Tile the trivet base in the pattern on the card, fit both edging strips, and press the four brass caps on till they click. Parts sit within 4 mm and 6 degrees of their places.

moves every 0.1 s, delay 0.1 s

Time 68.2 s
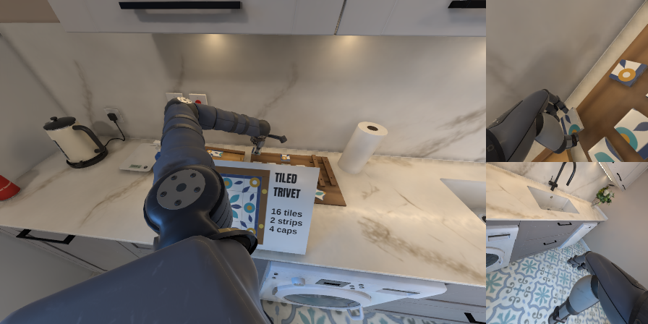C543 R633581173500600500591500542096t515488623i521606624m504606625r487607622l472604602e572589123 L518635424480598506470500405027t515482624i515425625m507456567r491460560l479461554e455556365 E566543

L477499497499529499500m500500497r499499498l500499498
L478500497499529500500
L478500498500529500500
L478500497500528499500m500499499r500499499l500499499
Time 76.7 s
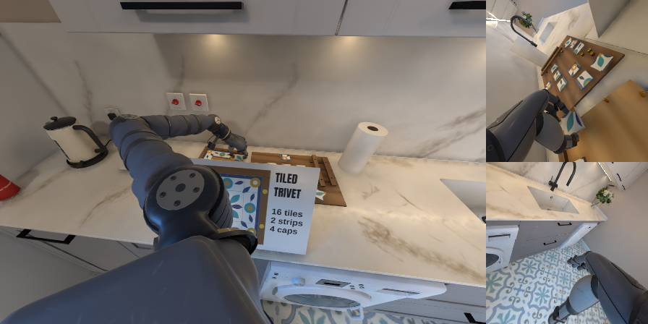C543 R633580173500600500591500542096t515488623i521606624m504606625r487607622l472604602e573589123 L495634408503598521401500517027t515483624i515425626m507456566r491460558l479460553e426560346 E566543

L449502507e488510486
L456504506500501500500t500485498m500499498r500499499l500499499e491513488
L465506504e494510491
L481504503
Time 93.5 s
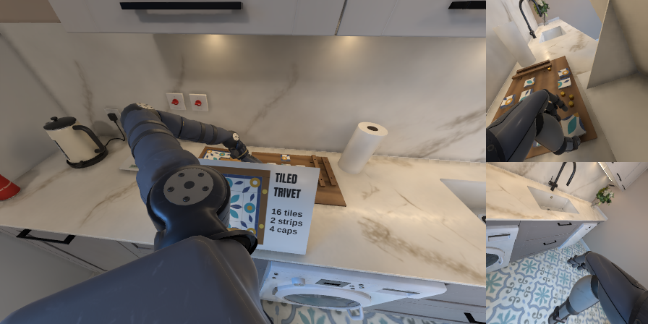C543 R633581173500600500591500542096t515488623i521606624m504606625r487607622l472604602e573589123 L514640370500594466400499498035t515488624i515418626m507457574r490459566l479461559e432555352 E566543

L500505500
L500511500
L499512500
L499510500
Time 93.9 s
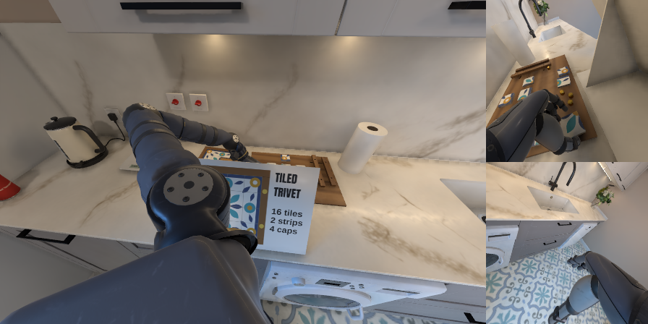C543 R633581173500600500591500542096t515488623i521606624m504606625r487607622l472604602e572589123 L514642370500594466400499498035t515488624i515418626m507457574r490459566l479461559e433555353 E566543

L500506500
hold
hold
hold
Lt500496500i500504500
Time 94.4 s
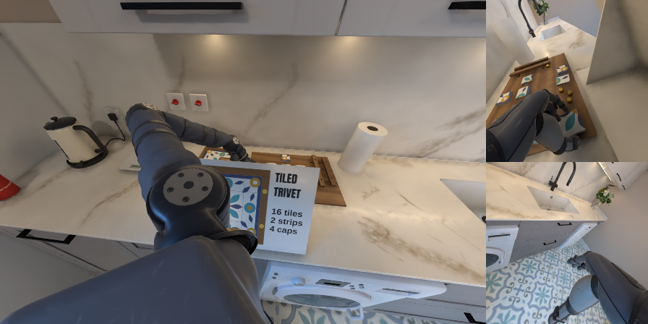C543 R633581174500600500591500542096t515488623i521606624m504606625r487607622l472604602e572589123 L514644370500594466400500498035t515488624i515419625m507457574r490459566l479461559e435555354 E566543

L500501500499500500500t500495500i500505500
hold
Lt500496500i500505500
Lt500501500i500505500
Li500506500
Lt500499500i500501500
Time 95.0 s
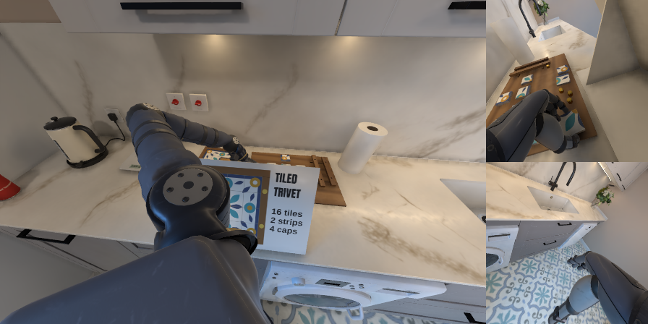C543 R633581174500600500591500542096t515488623i521606624m504606625r487607622l472604602e573589123 L514644370501594465400500498030t515485625i515423626m507457574r490459566l479461559e435556354 E566543

Lt500493499i500506499m500500499r500500499
Lt500487499i501511498m500500497r500500497l500500498
Lt501484498i502515497l501500497
L500498500m500500497r500500497
L500487500m500500497r500500497l501499497
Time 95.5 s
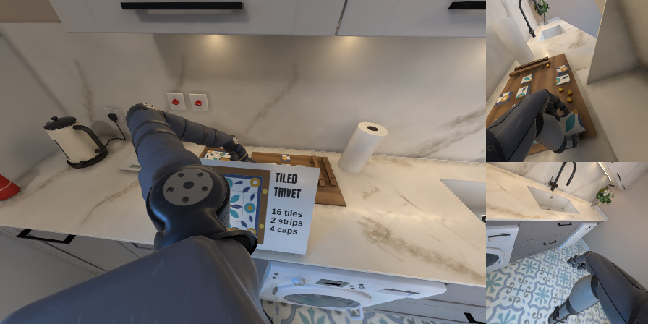C543 R633581173500600500591500542096t515488623i521606624m504606625r487607622l472604602e573589123 L514644370500594465400500498027t515484625i515426625m507457571r490459563l479461557e435556354 E566543

L499475501500502500500m500500497
L493475507500511500500m500500497r500500497l500500498
L486482513500521500500m500500497r500499497l500500498
L483491518500526500500
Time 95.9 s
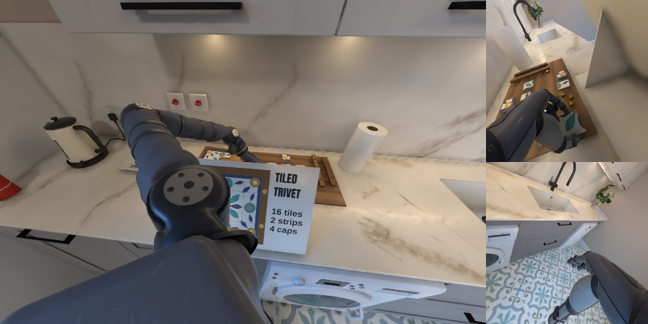C543 R633581174500600501591500542096t515488623i521606624m504606625r487607622l472604602e573589123 L512636372497594466400500508027t515484625i516426625m507457568r490459560l479461554e433555353 E566543

L483498520500528500500m500500497r500499497l500499498
L483500519499529500500
L482500518499529500500
L481500518500528500500m500499498r500499499l500499499
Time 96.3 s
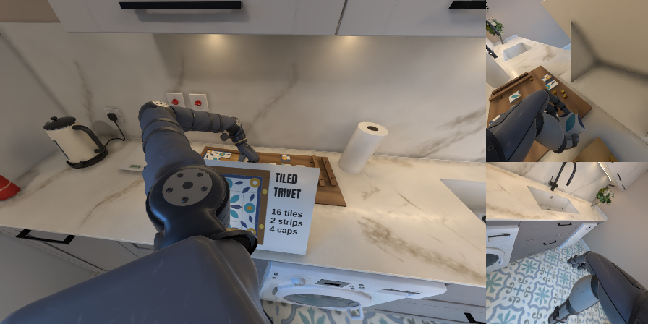C543 R633580173500600500591500542096t515488623i521606624m504606625r487607622l472604602e572589123 L505634378486594469410500543027t515484625i516426625m507457565r490458557l479460552e441556358 E566543

L481500518500528500500
L481500518500529501500
L481500518500529501500
L481501518500529501500
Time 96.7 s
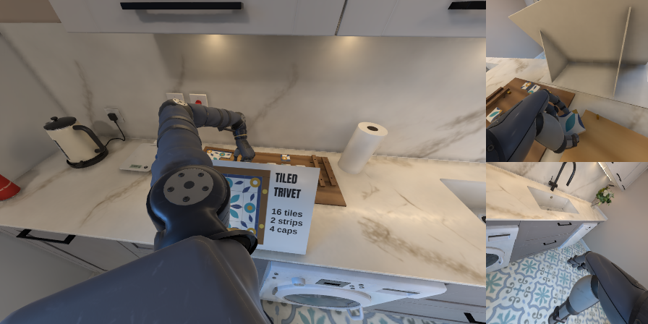C543 R633581173500600500591500542096t515488623i521606624m504606625r487607622l472604602e573589123 L495634387473594479439501579028t515484625i516426625m507456563r490458557l478459551e452556363 E566543

L481501518500529500500
L480500518501529500500
L479500518501528501500e514499505
L479502519500528501500e514498503
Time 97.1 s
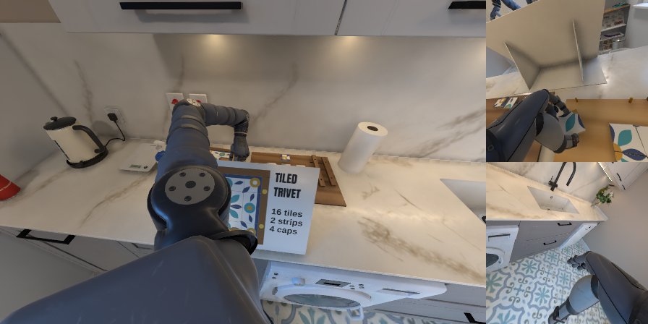C543 R633581173500600500591500542096t515488623i521606624m504606625r487607622l472604602e572589123 L487634394468594490471501596028t515484625i516426625m507456563r490458556l478459551e460558366 E566543

L478504520500528500500
L480505518500525501500
L483504514501519501500
L490502508501511500500
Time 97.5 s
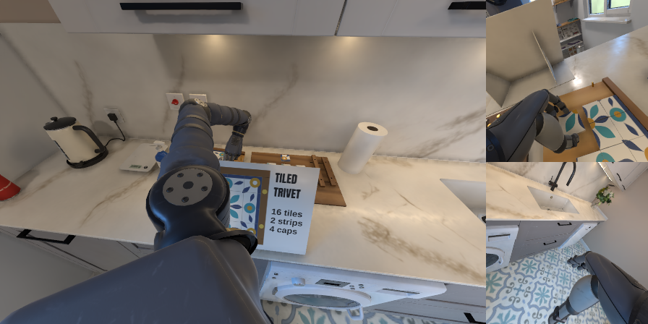C543 R633581173500600500591500542096t515488623i521606624m504606625r487607622l472604602e572589123 L477636404466594504513501599028t515484625i516426625m507456563r490458557l478459551e464558367 E566543

hold
L500500500500501500500
L501500500
hold
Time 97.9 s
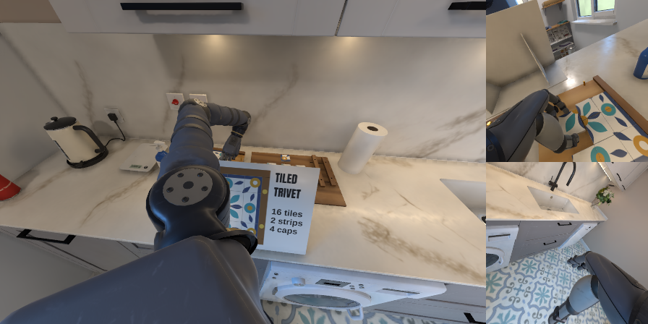C543 R633581173500600500591500542096t515488623i521606624m504606625r487607622l472604602e573589123 L476637405467594506520500598028t515484625i516426625m507456563r490458556l478459551e464558367 E566543

hold
hold
L500506500500499500500
L500513500t502486498i501513498m500499500r499499499l500499500
L500514500
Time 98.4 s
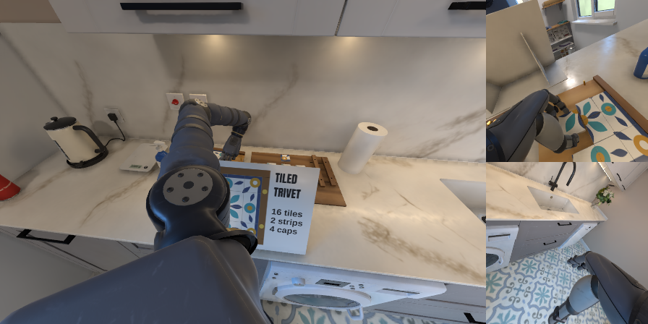C543 R633581173500600500591500542096t515488623i521606624m504606625r487607622l472604602e573589123 L476637405467594506519500598028t515484625i516426625m507456563r490458557l478459551e465558368 E566543

L500511500
L498506500
L496502500
hold
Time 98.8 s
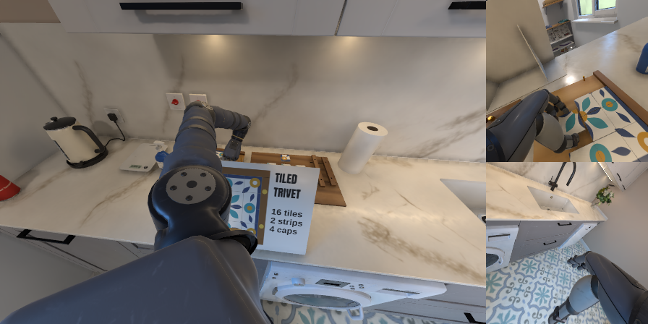C543 R633581173500600500591500542096t515488623i521606624m504606625r487607622l472604602e572589123 L475642405466594506519501598028t516484625i515426625m507455563r489457556l478458551e467560368 E566543

L499500500
hold
hold
L500499500502499500500t501489498i501510498
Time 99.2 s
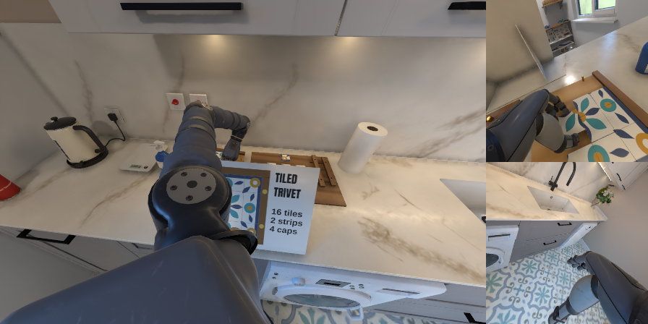C543 R633581173500600500591500542096t515488623i521606624m504606625r487607622l472604602e572589123 L475642405467594506519500598028t516484625i515426625m507455563r489457556l478458551e467560368 E566543

L499499499504499499500t500496500i500503500
L499498499506500499500t500501500i500499500
L500496498509500498500t500502500i500498500
L500496498511500498500t500503500i500497500
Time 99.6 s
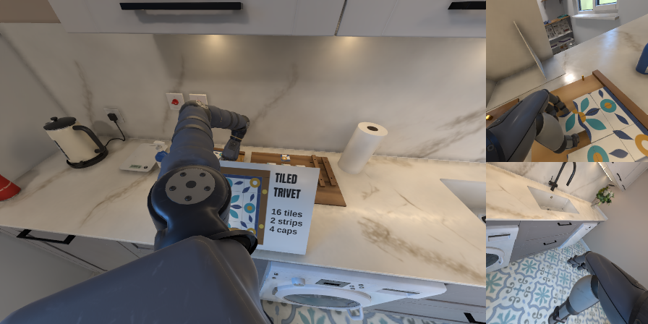C543 R633581173500600500591500542096t515488623i521606624m504606625r487607622l472604602e572589123 L475642405467594511518495598030t515485625i515425626m507455563r489457556l478458551e463559367 E566543

L500496499510500498500t500505500i500495500m500500501r500501501l500500501
L502497507506500498500t500503500m500501505r500502503l501502503
L504499515503500499500t500501500m500502507r501503504l501503504
L504501516i500499500m500502508r500501506l500501504
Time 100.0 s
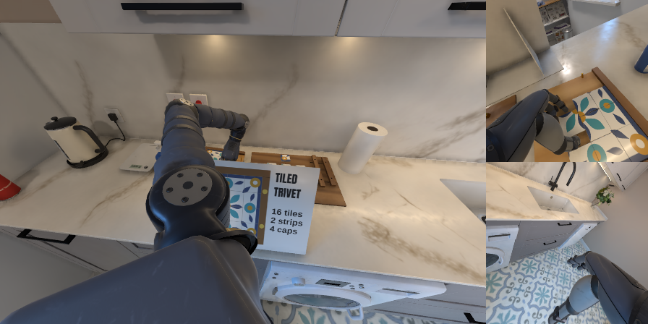C543 R633581174500600501591500542096t515488623i521606624m504606625r487607622l472604602e573589123 L475640407470592523518482597036t515489625i515420626m507455564r490458557l478458552e456557365 E566543

L503501513m500500506r500501504l500500502
L501500507m500500504l500500502
Lr500500502
Lr500500502l501500502
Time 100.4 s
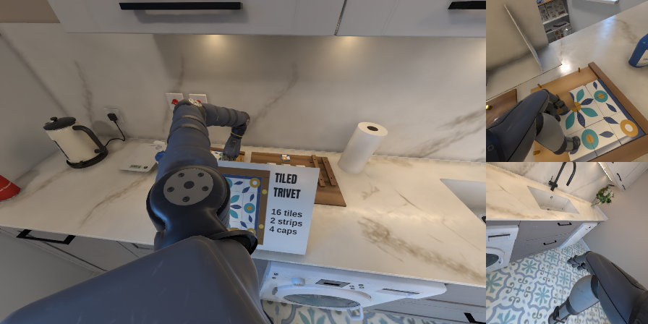C543 R633581173500600500591500542096t515488623i521606624m504606625r487607622l472604602e572589123 L476641412470592524518481596036t515488625i515418626m507457573r490460563l478460556e461558366 E566543

Lr500500502
Lm500500501r500500502l501500502
L500497500
L501494499
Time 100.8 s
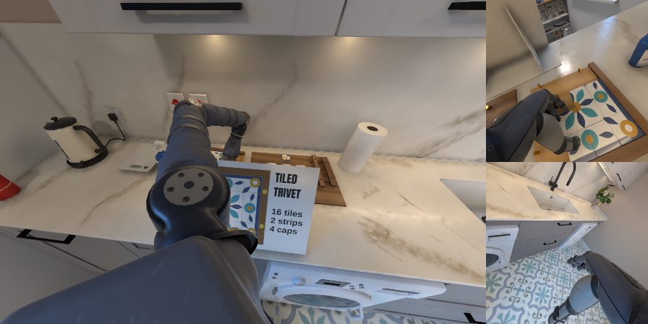C543 R633581173500600500591500542096t515488623i521606624m504606625r487607622l472604602e572589123 L476641412470592524518481596036t515488625i515418626m507457574r490460565l479460558e461558367 E566543

L507487498499499500500l500501501
L517483498498499499500
L535487496496498498500
L549495494495496497500e535499508
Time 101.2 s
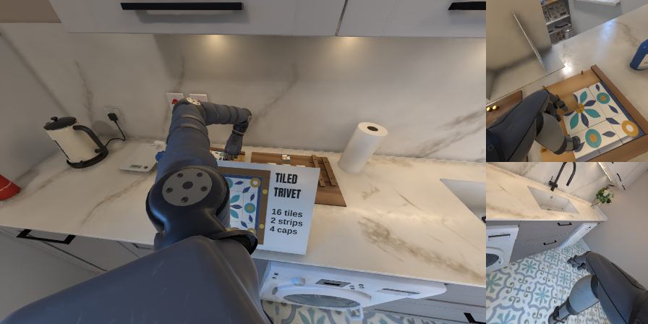C543 R633581173500600500591500542096t515488623i521606624m504606625r487607622l472604602e573589123 L480636411470593523517482597035t515488625i515419626m507457574r490460566l479461560e461557367 E566543

L556500492494495496500e541500506
L556500490495496496500e541501505
L554500485495496497500e537504502
L552500481495496497500
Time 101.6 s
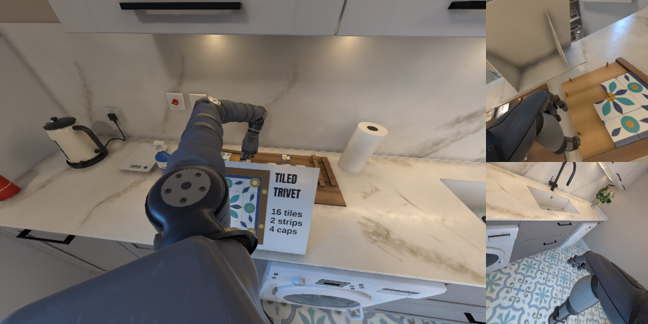C543 R633581173500600500591500542096t515488623i521606624m504606625r487607622l472604602e572589123 L501635408474596514511489599035t515488625i515419626m507457574r490460566l478461560e476557369 E566543

L550500477496497497500
L550499474497497496500
L548500471497497497500
L546500468497498498500
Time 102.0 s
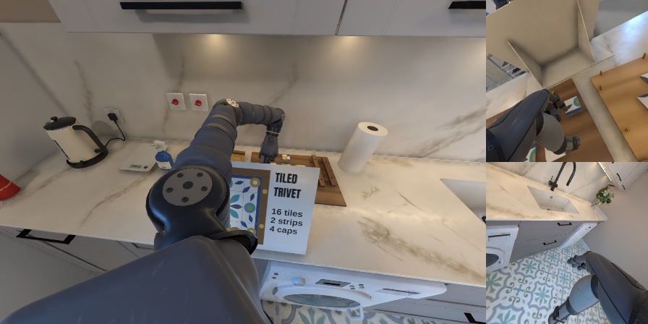C543 R633580173500600500591500542096t515488623i521606624m504606625r487607622l472604602e573589123 L524634398478597507505494600035t515488625i515419626m507457574r490460566l478461560e489559369 E566543

L544500465497498498500e519498497
L542500463498498497500
L541499462498498498500
L540500461498499498500
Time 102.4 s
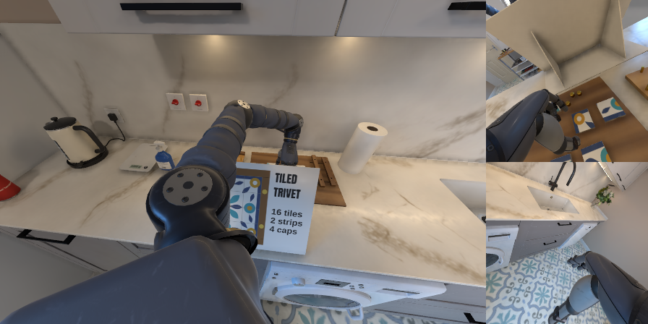C543 R633581173500600500591500542096t515488623i521606624m504606625r487607622l472604602e572589123 L543635384480598502502498600035t515488625i515419626m507457574r490460566l478461560e497559368 E566543

L539503460e521501495
L537508460499499499500e521502493
L531511466e522505493
L524512473e518506493
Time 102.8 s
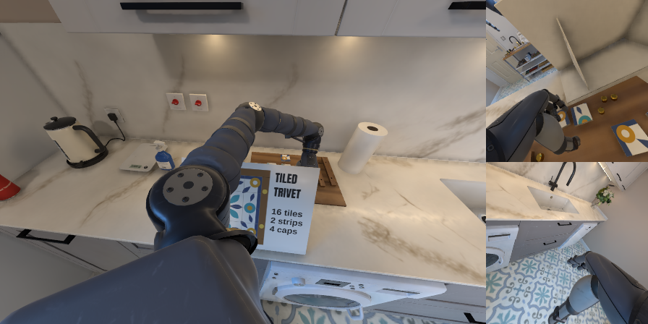C543 R633581173500600500591500542096t515488623i521606624m504606625r487607622l472604602e572589123 L560636367482598501501500600035t515488625i515419626m507457574r490460566l478461560e506560366 E566543

L513509485
hold
hold
hold
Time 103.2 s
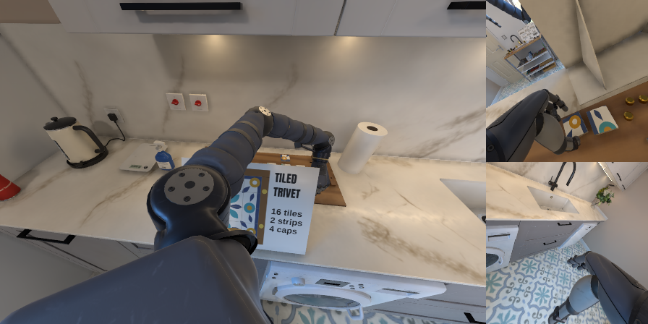C543 R633581174500600500591500542096t515488623i521606624m504606625r487607622l472604602e572589123 L567640360482598500500500600035t515488625i515419626m507457574r490460566l478461560e511562364 E566543

hold
hold
L500505500
L500510500
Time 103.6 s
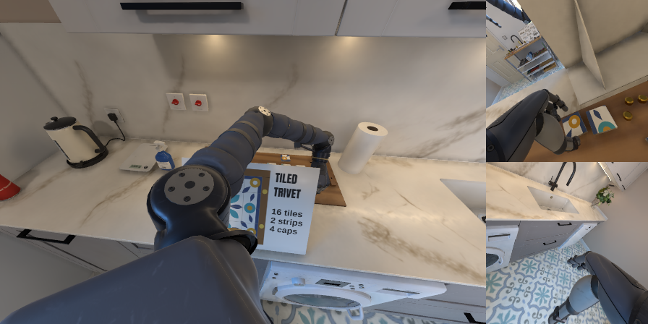C543 R633581173500600500591500542096t515488623i521606624m504606625r487607622l472604602e572589123 L567640360482598500500500600035t515488625i515419626m507457574r490460566l478461560e511562364 E566543

L500512500
L500511501
hold
L500502500
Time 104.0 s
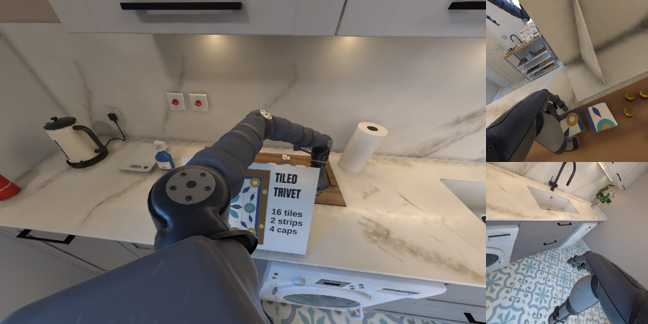C543 R633581173500600500591500542096t515488623i521606624m504606625r487607622l472604602e572589123 L567644360482598500500500600035t515488625i515419626m507457574r490460566l478461560e513564363 E566543

L499501499
hold
Lt500496500i500504500
Li500505500
